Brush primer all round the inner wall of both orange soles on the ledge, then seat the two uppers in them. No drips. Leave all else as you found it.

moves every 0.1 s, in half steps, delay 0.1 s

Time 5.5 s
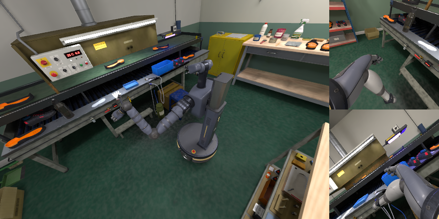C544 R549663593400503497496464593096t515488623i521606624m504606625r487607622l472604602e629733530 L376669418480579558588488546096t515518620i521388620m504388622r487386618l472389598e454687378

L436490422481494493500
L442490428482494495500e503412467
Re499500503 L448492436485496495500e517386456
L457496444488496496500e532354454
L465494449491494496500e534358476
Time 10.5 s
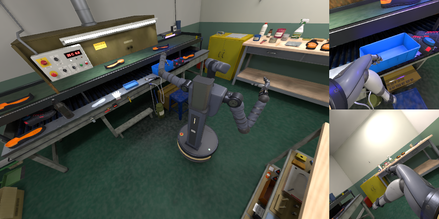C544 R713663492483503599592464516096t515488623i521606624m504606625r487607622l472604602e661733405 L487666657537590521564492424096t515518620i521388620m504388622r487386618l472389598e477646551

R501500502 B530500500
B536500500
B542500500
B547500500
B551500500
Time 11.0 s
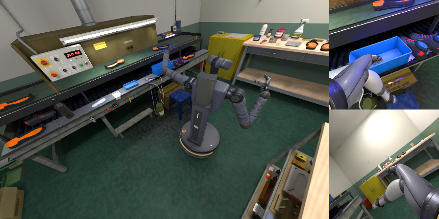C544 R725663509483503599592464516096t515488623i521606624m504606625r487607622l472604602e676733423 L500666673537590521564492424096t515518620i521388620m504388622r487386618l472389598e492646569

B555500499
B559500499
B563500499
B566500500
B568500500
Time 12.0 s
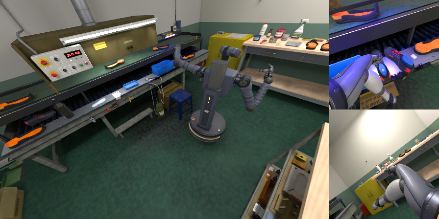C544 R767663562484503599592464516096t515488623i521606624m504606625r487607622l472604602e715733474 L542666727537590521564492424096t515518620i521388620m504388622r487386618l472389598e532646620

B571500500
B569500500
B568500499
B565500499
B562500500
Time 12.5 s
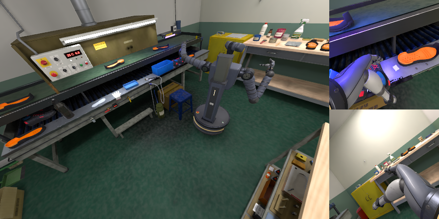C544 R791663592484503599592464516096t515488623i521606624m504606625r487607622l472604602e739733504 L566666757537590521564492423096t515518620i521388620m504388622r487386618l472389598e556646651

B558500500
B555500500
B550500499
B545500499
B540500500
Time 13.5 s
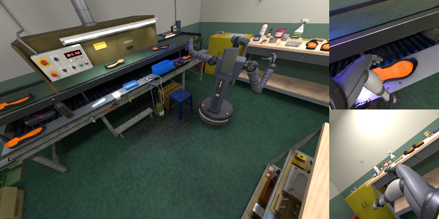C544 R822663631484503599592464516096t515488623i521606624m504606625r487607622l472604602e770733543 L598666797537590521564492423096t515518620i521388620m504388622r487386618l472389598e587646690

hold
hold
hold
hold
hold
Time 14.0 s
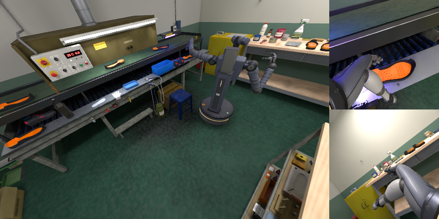C544 R823663633484503599592464516096t515488623i521606624m504606625r487607622l472604602e771733545 L599666798537590521564492423096t515518620i521388620m504388622r487386618l472389598e588646692

hold
hold
L490520511501504502500
L482542523503510501500
L474562533504514502500
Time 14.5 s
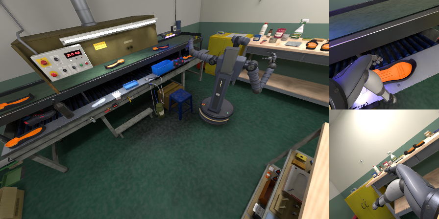C544 R824663633484503599592464516096t515488623i521606624m504606625r487607622l472604602e771733545 L597670801538590520561493421096t515518620i521388620m504388622r487386618l472389598e589647694

L467574538504516502500
L473576536504514502500
L484572534504510502500
L498566527504506502500
L508560521503504501500
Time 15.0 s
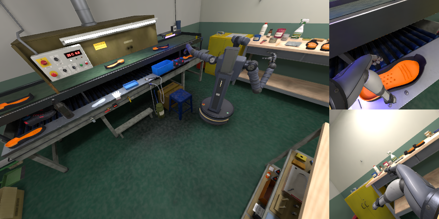C544 R823663633484503599592464516096t515488623i521606624m504606625r487607622l472604602e771733545 L592689809538591518552496414096t515518620i521388620m504388622r487386618l472389598e593648699

L514552515
L516546511
L517538508501500502500
L514528508
L508514505
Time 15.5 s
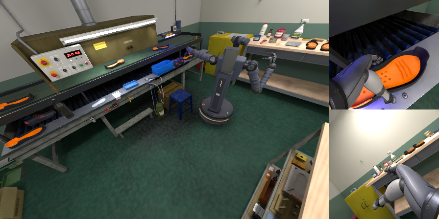C544 R823663633484503599592464516096t515488623i521606624m504606625r487607622l472604602e771733545 L596702813538591519550497414096t515518620i521388620m504388622r487386618l472389598e598650703

hold
L499500498
hold
Lt500496502i500503502m500504502r500504502l500508505
Lt500495503i500504503m500505503r500505503
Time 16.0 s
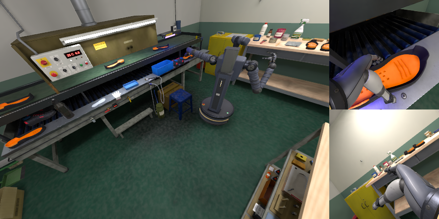C544 R823663633484503599592464516096t515488623i521606624m504606625r487607622l472604602e771733545 L596703813538591519550497414096t515518620i521388620m504388622r487386618l472390598e598651703

Li500505503r500505503
Lt500496502i500507503m500504502r500504502
Lt500498501i500507503m500505501r500505501
Lt500499500m500505501r500505501
Li500499500m500505500r500505500l500496498
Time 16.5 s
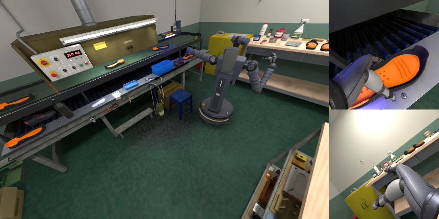C544 R824663633484503599592464516096t515488623i521606624m504606625r487607622l472604602e771733545 L596703813538591519550497414096t515514622i521394624m504395625r488394621l472397603e598650703

Lm500505500r500506500
Lm500505500r500505500
Lt500496501i500503501m500501500l500501501
Lt500488503i500507502m500502500r500502500
Lt500480504i500511503m500504501l500502502
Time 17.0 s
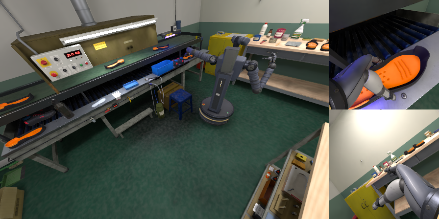C544 R824663633484503599592464516096t515488623i521606624m504606625r487607622l472604602e771733545 L596703813538591519550497414096t515512622i521397625m504399625r488401621l472394601e598651703

Lt500479504i500510503m500506501
Lt500476505i500513502m500510500r500503500
Li500514502m500510500r500505500l500501501
Ll500501501
Lr500504501
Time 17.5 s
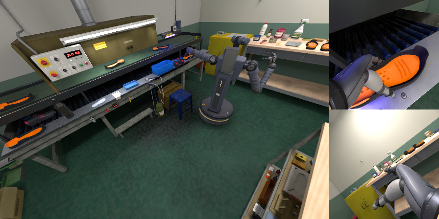C544 R824663633484503599592464516096t515488623i521606624m504606625r487607622l472604602e771733545 L596703813538591519550497414093t516508624i521399625m504401625r488404621l472397603e598650703

L500500500
R503500505496502500500 L500490500t498482503i500513502m500508500r500504501l500502501
R508500512490504504500 L502476499
R512498519486504504500 L510454494
R513500520484504505500 L517438482t500486502i500513502m500507500l499501501
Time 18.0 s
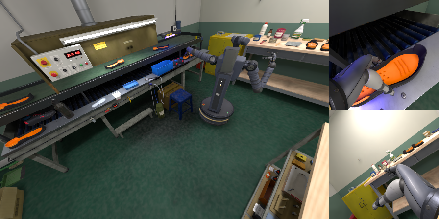C544 R825663635486507599593466516096t515488623i521606624m504606625r487607622l472604602e773733546 L597700813538591518550496414085t514503626i521401626m504404626r488407622l472401605e597650703

R514500517484506505500 L526436469499500498500
R510498515486506504500 L533444462e462542467
R508498516486504504500 L541448460500502500500e469572477
R510500520484504505500 L547442451t501488501i500511500m500506499l501499500
R515500519483506506500 L558436442500504500500
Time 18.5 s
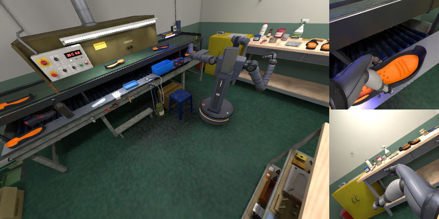C544 R828664641489522597595473517096t515488623i521606624m504606625r487607622l472604602e786727550 L607683802538591518550496414077t514499626i521405626m504407626r488409622l472401605e588662695

R515498519482506505500 L569440437500508500500
R516498521482506505500 L574454434500514500500t502487500i500510500m500505500l500502501
R514500522483508506500 L578472436499518498500
R512500523483506506500 L585486439497522499500t502487500i500511500m500506500
R514498522482506505500 L589494439497526499500
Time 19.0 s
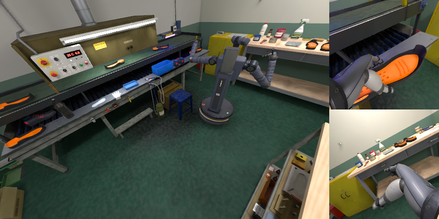C544 R832664647493538592597482515096t515488623i521606624m504606625r487607622l472604602e797717554 L627673785540591514540497408072t514496626i521408626m504410625r488409622l472403606e589673694

R515498519482506505500 L589496439500528500500t502486500i500511500m500506500l500501500
R513500520483506506500 L587498440500526500500
R512498523483506506500 L590496440499526498500
R514498522482506505500 L590496440499528498500t501485499i500511500m500505500l500508503
R513500520482506505500 L587498440499528498500
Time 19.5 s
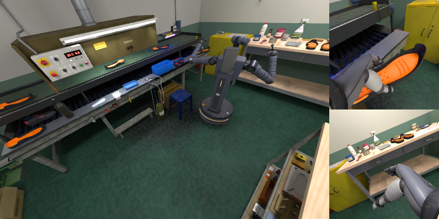C544 R836665652496552585599488512096t515488623i521606624m504606625r487607622l472604602e806709558 L649672770542591506519497402068t515495626i521410625m504412625r488409622l473405606e590676694

R513500520482506505500 L587498440497526499500e493466500
R514498522482506505500 L588496441499526498500t501485499i500513500m500507500
R514498522483506506500 L590496440500526500500t502484499i500513500
R512500523483506506500 L590496440500526500500
R512500523483506506500 L588496441499526498500t502483498i500513499m500507499
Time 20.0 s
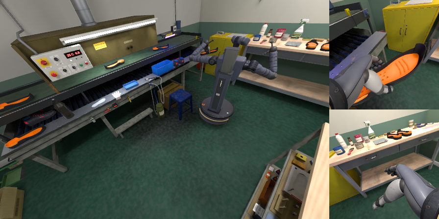C544 R839665658497566575600495507096t515488623i521606624m504606625r487607622l472604602e812699567 L673672754541591495495497400065t515494625i521412626m504415626r488409622l473413610e589666695

R514498522482506505500 L588496441499528498500
R514498522482506505500 L588496441499526498500t502482498i499513499m500507499e522396500
R513500525483506506500 L590496440499526498500
R513500525483506506500 L590496440499526498500e544420513
R513500525482506505500 L590496440499526498500e553428516
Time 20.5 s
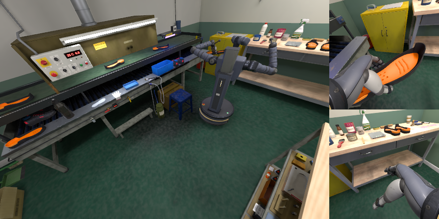C544 R843665664497578563600502502096t515488623i521606624m504606625r487607622l472604602e816691579 L697672737539591485471497404063t515493624i520414625m504416626r488409622l473413610e593639695

R515500524482506505500 L591496442499526498500e561432518
R515500524483506506500 L591496442499526498500
R515500524483506506500 L592496439499524498500
R512500523482506505500 L588496441499522498500
R510500520486506504500 L576496452499520498500
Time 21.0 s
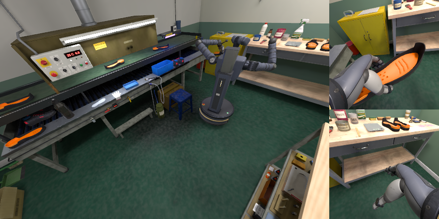C544 R847666671496588547600508495096t515488623i521606624m504606625r487607622l472604602e816680593 L723671719534591475448496415062t515492624i520414625m504416626r488409622l473413610e614617700

R510500515489504502500 L556496465499516498500
R505500508494502502500 L530498481
L510498494
hold
Lt500483499i501512500m500505500
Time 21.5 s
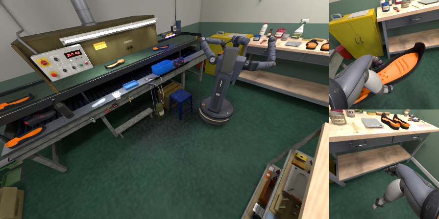C544 R849666673495590543599509492096t515488623i521606624m504606625r487607622l472604602e816677597 L731671714532591473442496419062t515492624i520414625m504416626r488409622l473413610e621614701

hold
hold
Lt501485499i500511499
Lt502487500i499509500
Lt502489500i499508500m500504499l500499500
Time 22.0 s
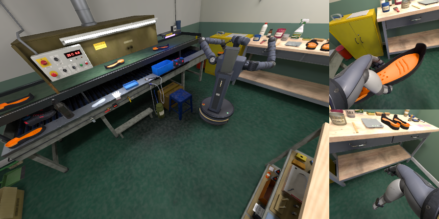C544 R849666673495590543599509492096t515488623i521606624m504606625r487607622l472604602e816677597 L731671714533591473442496419062t514493624i521414625m504416626r488409622l473413610e621614701

Lt502490500
Lt502490500m500503499
Lt502491500i500507500l500499500
Lt501491500l500498499
Rt500497499i500504498m500502499
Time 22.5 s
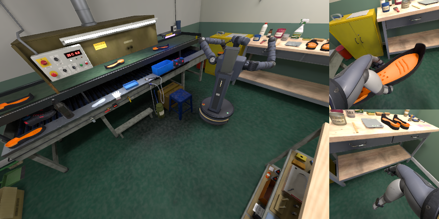C544 R849666673495590543599509492096t515488623i521606624m504606625r487607622l472604602e816677597 L731671714533591473442496419064t515494624i521414626m504416626r488409622l473411609e621614701

Rt499489495i500513494m500508496r500505498l500502499
Rt499482490i500519488m500515491r500509495l499507495
Rt502480486i500520486m500516489r500518488l498515488
Rt501485488i500513489m500516488r500519486l498517485
Rt502492492i500508492m500511491l499512488
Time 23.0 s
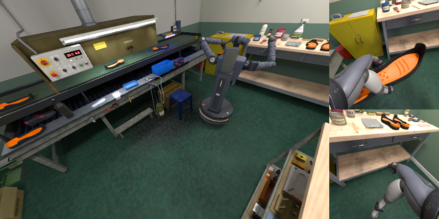C544 R849666673495590543599509492096t516466610i521626611m504624614r487623611l470617592e816677597 L731671714533591473442496419064t515494624i521414626m504416626r488409622l473413610e621614701

Rt498497496r500508493
Rr500503497l499504495
Rt499500499l499504496
B500500502
Rl499502497 B500500505
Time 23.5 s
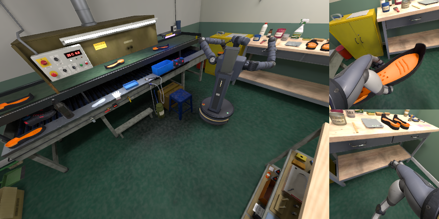C544 R849666673495590543599509492096t514464606i521630607m504631608r487631605l470624585e816677597 L731671714533591473442496419065t515494624i521414626m504416626r488409622l473413610e621614701

Lt501491500i500506500m500503500 B500500510
Lr500499499 B500500514
B500500518
Lr500500499 B500500521
B500500525
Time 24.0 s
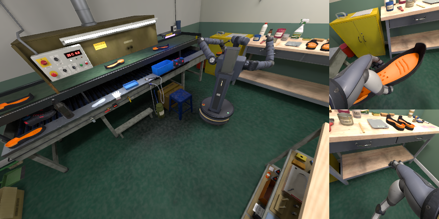C544 R845666681493590543600509497096t515464606i521630607m504631608r487631604l469625583e815677602 L725671716534591474446496416065t515495624i521413626m504416626r488408621l473413610e616614698

R498498501 L497498499r500502500 B500500529
B500500533
B500500536
Lr500502500 B500500539
B500500543
